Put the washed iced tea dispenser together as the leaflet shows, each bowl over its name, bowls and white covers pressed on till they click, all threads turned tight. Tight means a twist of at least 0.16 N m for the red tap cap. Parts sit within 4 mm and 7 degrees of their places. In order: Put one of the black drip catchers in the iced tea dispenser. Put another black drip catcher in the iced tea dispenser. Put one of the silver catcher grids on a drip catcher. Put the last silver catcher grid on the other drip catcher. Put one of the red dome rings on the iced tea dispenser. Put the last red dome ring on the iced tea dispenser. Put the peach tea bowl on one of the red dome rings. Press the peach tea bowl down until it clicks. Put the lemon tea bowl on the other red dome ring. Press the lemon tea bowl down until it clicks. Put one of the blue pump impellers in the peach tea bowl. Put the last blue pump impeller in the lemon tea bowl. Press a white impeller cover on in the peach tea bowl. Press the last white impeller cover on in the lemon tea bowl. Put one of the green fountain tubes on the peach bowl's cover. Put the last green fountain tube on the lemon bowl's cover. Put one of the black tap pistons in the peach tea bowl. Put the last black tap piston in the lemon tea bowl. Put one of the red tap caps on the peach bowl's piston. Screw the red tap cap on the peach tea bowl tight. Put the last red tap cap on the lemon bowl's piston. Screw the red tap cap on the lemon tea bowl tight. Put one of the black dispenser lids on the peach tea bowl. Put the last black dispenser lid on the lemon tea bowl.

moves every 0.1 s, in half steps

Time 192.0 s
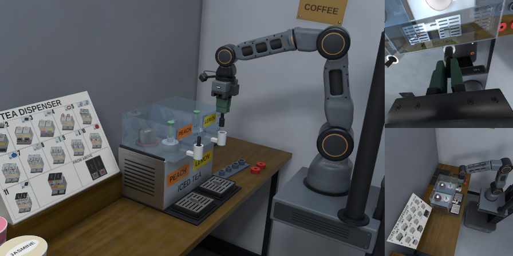C519 R536601595500600500553500585010e613533565

R504516499
R507528496
R507530496
R502524499
R500526500
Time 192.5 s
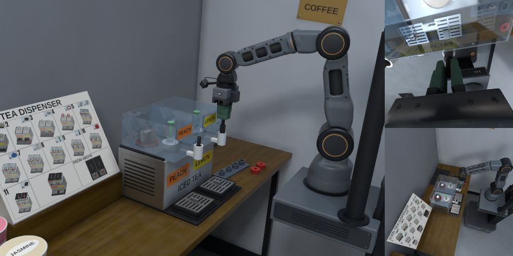C519 R537607594500600500553500584010e612533566

R500530500
R500546500
R500544500
R500532500
R500522500
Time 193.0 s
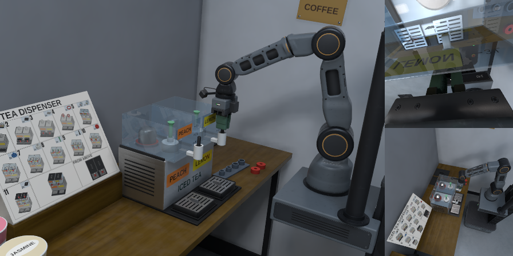C519 R537617594500600500553500585010e609534567

R500510500
hold
hold
R500504500500500500511
hold
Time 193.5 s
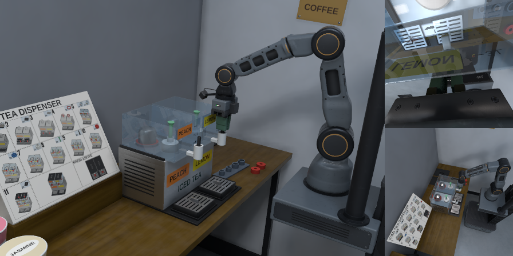C519 R537617594500600500553500585010e609534567

hold
hold
hold
hold
hold
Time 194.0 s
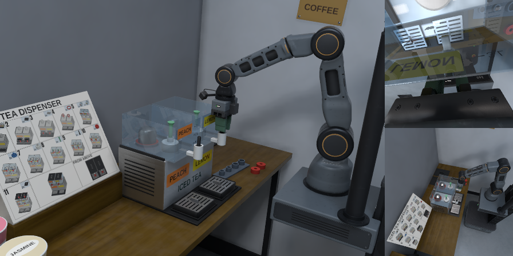C519 R537618594500600500553500585021e609534567

hold
R500488500
R500470500
R504450505500498500536
R509436511500494503500
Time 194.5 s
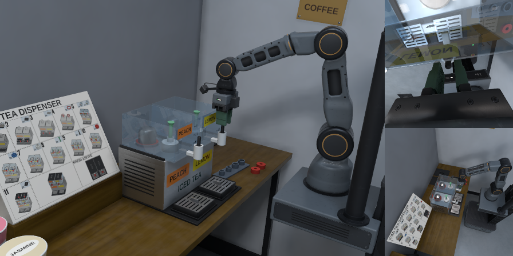C519 R538610595500600500553500585021e611533566

R520444527502490506500
R539470546504486507500
R554504564504480507500
R564532579506474510500
R569550583509468514500
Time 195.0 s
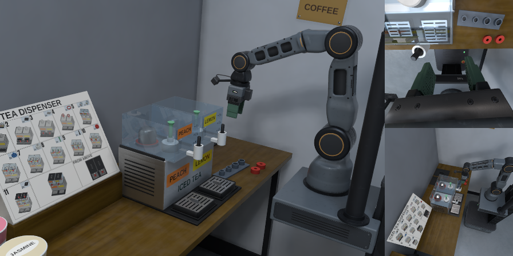C519 R550609610491600503536501593057e620532564

R569560583509466516500
R566560578506466516500
R560558572506466516500
R555552566503466516500
R554550564503468516500
